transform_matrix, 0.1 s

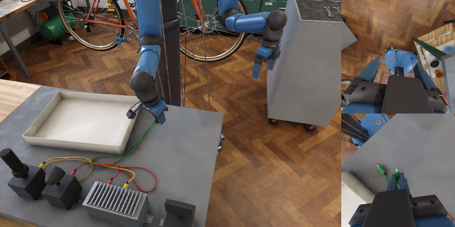R 343 -378 917, -4 28 -96, 99 16 0, 11. L 446 115 982, 0 0 -100, 0 -100 0, 94. Base. Camera 914 -737 1573, -59 43 -68, 61 79 -4
right matrix: -0.150 0.988 -0.041 0.343 0.947 0.156 0.282 -0.378 0.285 0.003 -0.959 0.917; gripper: 0.011
left matrix: 1.000 0.000 0.000 0.446 0.000 -1.000 0.000 0.115 0.000 0.000 -1.000 0.982; gripper: 0.094
base: 0.000 0.000 0.000

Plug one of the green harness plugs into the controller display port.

right matrix: 0.085 0.996 0.021 0.359 0.973 -0.088 0.212 -0.394 0.213 0.002 -0.977 0.932; gripper: 0.000
left matrix: 1.000 0.000 0.000 0.447 0.000 -1.000 0.000 0.114 0.000 0.000 -1.000 0.982
